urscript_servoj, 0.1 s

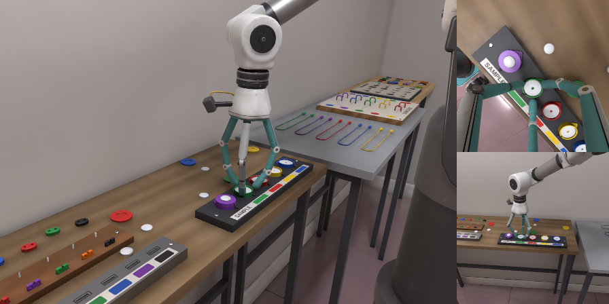R joints 76 61 -115 105 -109 57 -62, 380 -280 36, 0 0 -100, 39 -92 0, 36, tips 0 -24 200, 21 12 200, -21 12 200. Torso joints 508. Base. Camera 21 338 374, 51 -78 -35, -82 -56 6
servoj([1.3337, 1.0596, -2.0147, 1.8265, -1.8987, 0.9871, -1.0806])
rq_move(203)
set_thumb([0.000, -0.024, 0.200])
set_index([0.021, 0.012, 0.200])
set_middle([-0.021, 0.012, 0.200])
set_torso([0.508])
set_base([0.000, 0.000, 0.0000])

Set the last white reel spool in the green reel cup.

servoj([1.3465, 1.0703, -2.0107, 1.8427, -1.8921, 1.0023, -1.0824])
rq_move(202)
set_thumb([0.000, -0.023, 0.200])
set_index([0.023, 0.013, 0.200])
set_base([0.000, 0.000, 0.0001])
